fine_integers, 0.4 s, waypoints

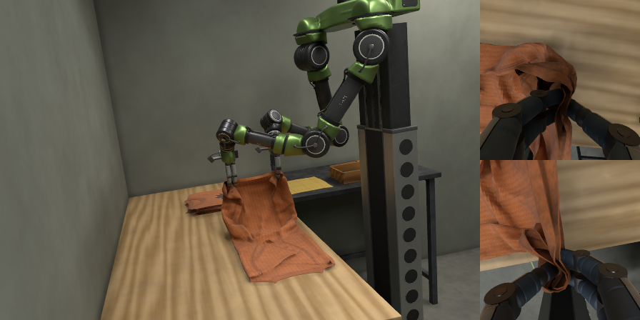R 336 -124 209, 3 0 -100, -22 -98 0, 0, tips 0 -8 145, 12 5 147, -12 4 147. L 534 -144 207, 0 0 -100, -10 -99 0, 0, tips 0 11 145, 12 -4 146, -12 -4 148. Base. Camera 956 1495 646, -27 -94 -20, -95 30 -12
33574,-12439,20936,-31207,3477,-545,0,0,-793,14542,1152,477,14679,-1151,421,14691,53403,-14416,20673,-31342,1617,51,0,0,1126,14530,1151,-411,14606,-1152,-424,14776,0,0,0

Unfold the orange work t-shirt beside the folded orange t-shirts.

33516,-12328,16665,-31199,3472,-550,0,0,2655,12173,1151,-2245,12967,-1152,-2407,12900,53403,-14338,16554,-31352,1632,29,0,0,-2367,12208,1152,2193,13011,-1151,2580,12890,-6,0,-2
